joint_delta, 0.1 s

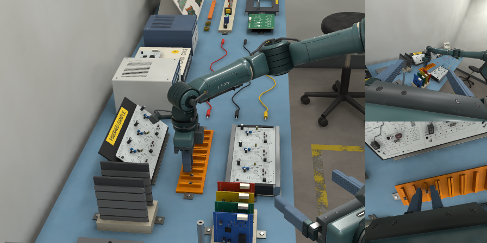R joints 69 16 -73 59 -112 89 44, 576 -117 32, -1 0 -100, -8 -100 0, 21. L joints -3 33 52 124 -61 87 -37, 335 330 320, 55 -83 -7, -83 -55 0, 110. Torso joints 381. Base. Camera 467 989 881, 9 -84 -54, -100 -7 -5

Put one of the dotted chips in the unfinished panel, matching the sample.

R500500500500500500500496
